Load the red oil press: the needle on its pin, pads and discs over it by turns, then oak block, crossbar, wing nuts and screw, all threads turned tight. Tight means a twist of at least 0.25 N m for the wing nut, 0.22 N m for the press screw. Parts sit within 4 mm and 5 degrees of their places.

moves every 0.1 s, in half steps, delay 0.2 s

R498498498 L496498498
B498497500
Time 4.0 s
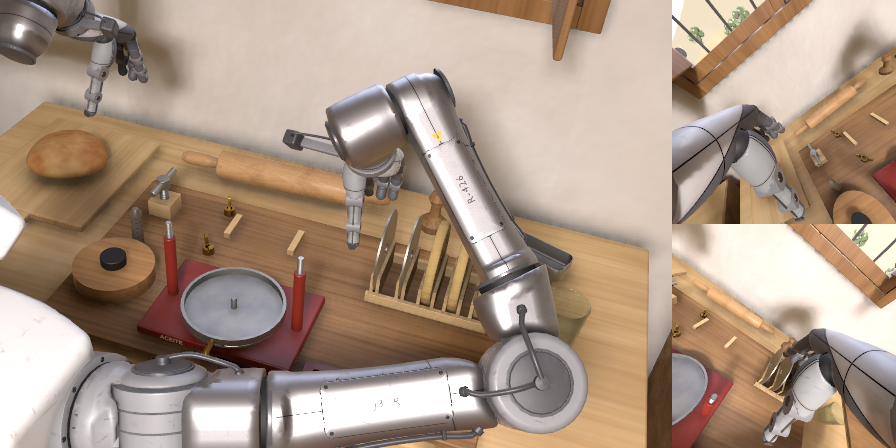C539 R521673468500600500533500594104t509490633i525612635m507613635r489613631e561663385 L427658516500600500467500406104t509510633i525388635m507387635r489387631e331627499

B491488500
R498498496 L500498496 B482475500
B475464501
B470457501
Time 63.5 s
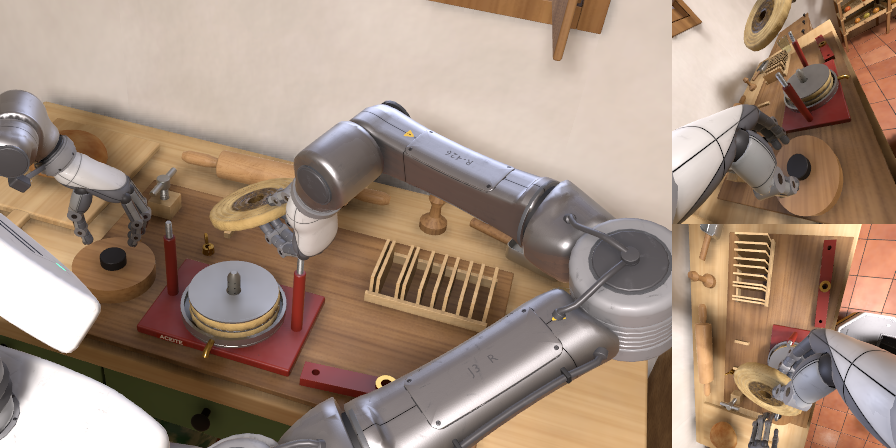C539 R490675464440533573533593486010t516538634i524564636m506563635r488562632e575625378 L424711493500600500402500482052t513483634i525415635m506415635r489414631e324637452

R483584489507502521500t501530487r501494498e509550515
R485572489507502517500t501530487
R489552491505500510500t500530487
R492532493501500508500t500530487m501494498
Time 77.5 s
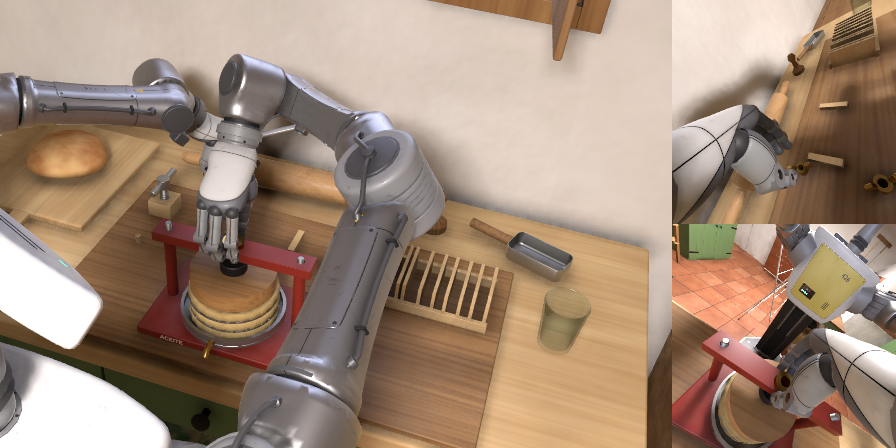C539 R476695473502600499471499404028t515529634i526573636m507573635r488573631e524634429 L467716540500600500409500458031t515473634i525426636m507426635r489425631e376648475

R500492496t501534487r501495499e494506504
Rt501535487e496508504
Rt501535487
Rt500534487
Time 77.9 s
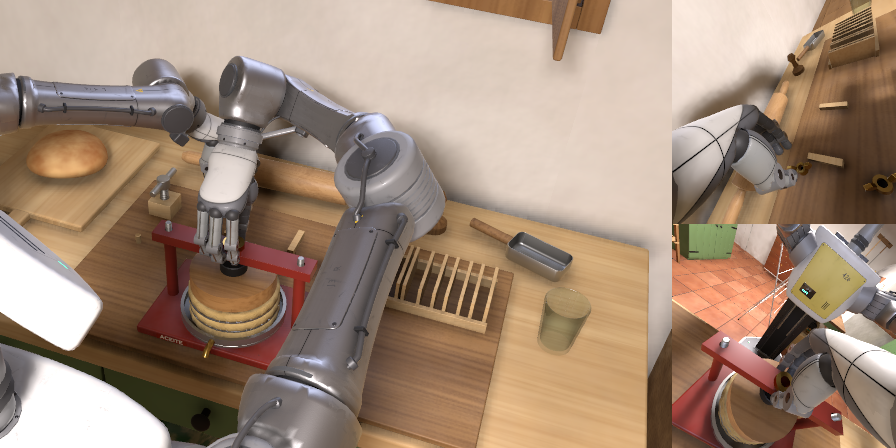C539 R476695473502600499471499404028t515529634i526573636m507573635r489573632e524634429 L467716540500600500409500458031t515473634i525426636m507426635r489425631e376648475

Rt500534487
Rt501534487
R500498496t500523493i498487496m500494498r500496499 L500498496
Rt500506499i500497499m500498499r500499500 L500504496
R500496496t500499500i500501500m500501500r500501500 L500514496
L500526496
Ri500501500m500501500r500501500 L500536496
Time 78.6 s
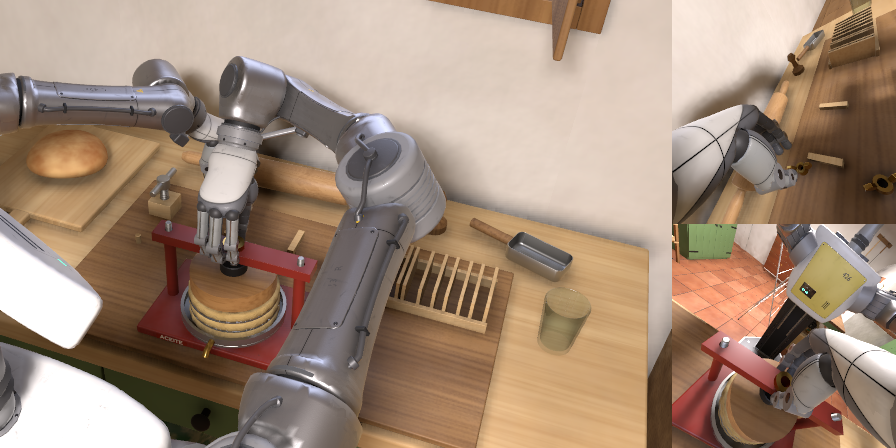C539 R476695473501600499471499404030t515527635i526573636m507574635r489573632e524634429 L467717540500600500409500458031t515473634i525426636m507426635r489425631e377649475

Rt500500499i500501500m500501500r500501500 L500540494
Rt500497500i500503500m500504500r500504500 L500536494t500497500i500503500m500502500r500503500
Rt499493500i500506500m500507500r500507500 L502524496t501495500i500506500m500504500r500505500
Rt499494500 L500514496t501495500i500506500m500504500r500505500
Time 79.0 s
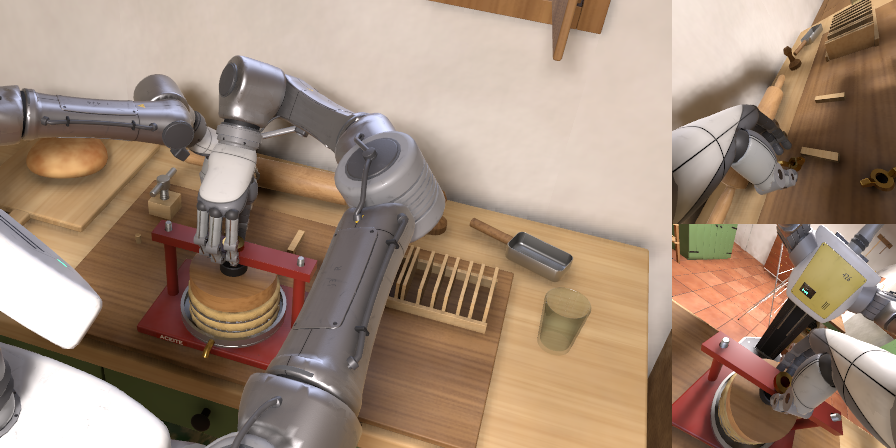C539 R476695473502600499471499404034t514525634i526576636m507576635r489576632e524634429 L467726539500600499409500458030t515472634i525426636m507426635r489426631e377653476

R502498496t500497500i499503500m500503500 Lt501496500i500506499m500504500r500505500
Rm500499500 Lt501497500i500506499m500504500r500505500
Rt500501500m500499500 L500498498t501497500i500505500m500504500r500506500
Lt501496500i500504500m500505500r500506500
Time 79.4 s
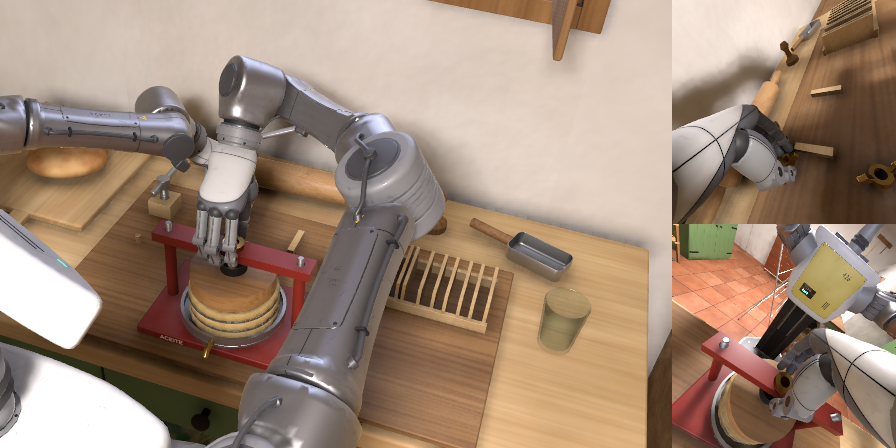C539 R476695473502600499471499404045t514520634i525581636m507582635r489582632e524634429 L467728539500600500409500458019t516467634i525434635m507431635r489432632e377655476

R500496498 Lt500501500i500499500m500505500r500506500
R500488498 Lm500505500r500500499
R502474496 Lt500496499i499502500m499500500r500502499
R508460495500504500500 L500496496t502482495i499509497m499501498r500502499
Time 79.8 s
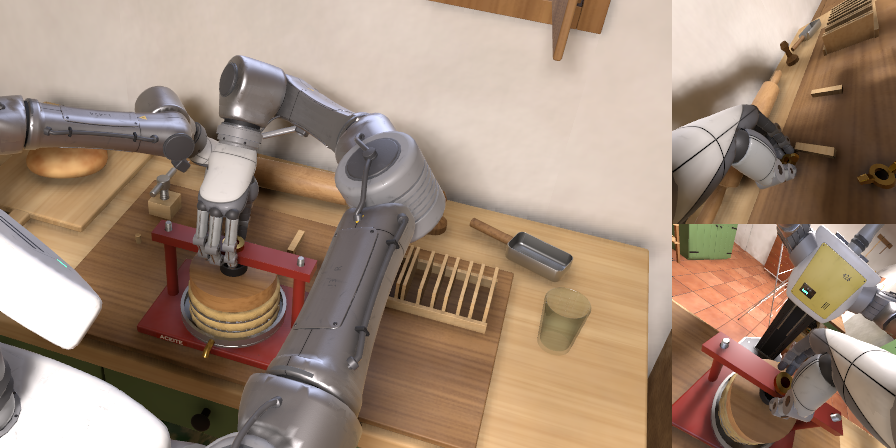C539 R476694473502600499471499404044t514521634i525581636m507581635r489582632e524634429 L467728539500600500409500458015t516467634i525436635m507437635r489438632e377655476

R521452491500512500500 L500494496t503474491i498514495m500504497
R539456489502522500500 L500488494t502478492r500502499
R559466486502532500500 L499478488502498500500t501481493m500505498r500502499
R577480484500542502500 L496464474502496500500t501481494e484472497
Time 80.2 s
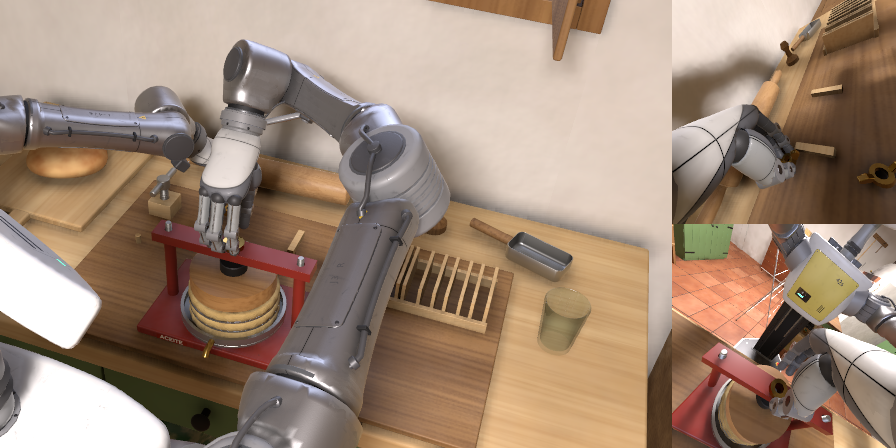C539 R479686472502600499465500406044t514521634i525581636m507581635r489582632e529629426 L467728539500600500409500458010t516463633i525436636m507437634r489439631e377654476

R588488480500548502500e582494450 L491450457500494500500t501481494e473454492
R590492479500550500500 L485440437500490500500t502479492i497516494m500506498e457442487
R588490478500552500500 L478436420500488498500t502475490i497517493m500507497e445440482
R588492480500552500500 L475434410500486498500t502473488i497519492m500508496r500502499e439446477
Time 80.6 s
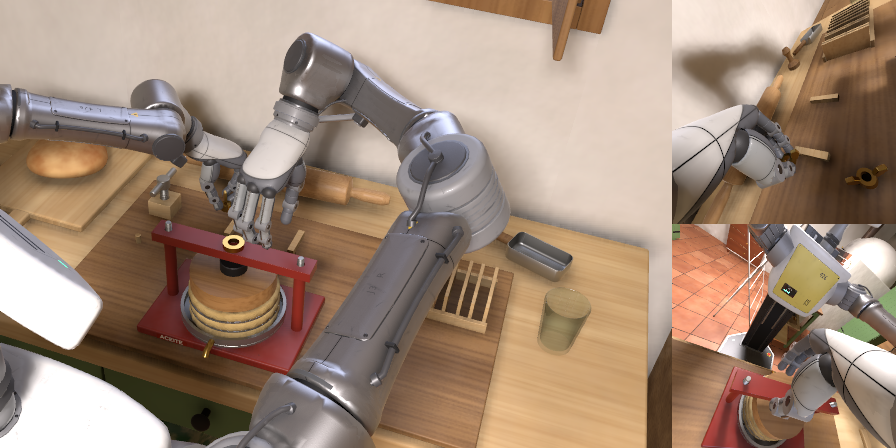C539 R496682469501600499437500422044t514521634i525581636m507581635r489582632e546626414 L465720533500600501411500455010t516463634i525436636m506437635r489440630e369644474

R588492482502550500500 L475434408500486498500t502473488
R588494482502550500500 L477436408500486500500t502473489i497520492
R586494480500548500500 L477436408500484500500t502474489r500501500
R578494482500544500500 L475436408500484500500t502474489
